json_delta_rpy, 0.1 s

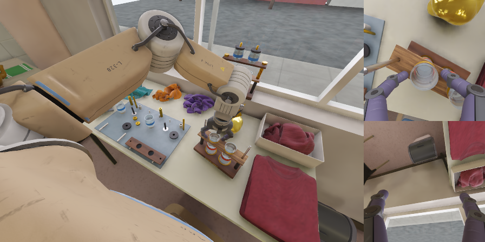R 460 -431 370, 40 -10 -91, 26 97 0, 126, tips 0 -74 146, 0 74 147. L 458 135 129, 16 7 -99, 40 -91 0, 58, tips 0 38 146, 0 -37 146. Base. Head 36 48. Camera 91 44 627, 54 39 -74, 59 -81 0

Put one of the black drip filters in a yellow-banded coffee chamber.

{"left": {"position": {"x": 0.0, "y": 0.3, "z": 4.8}, "grip": 0.47}}
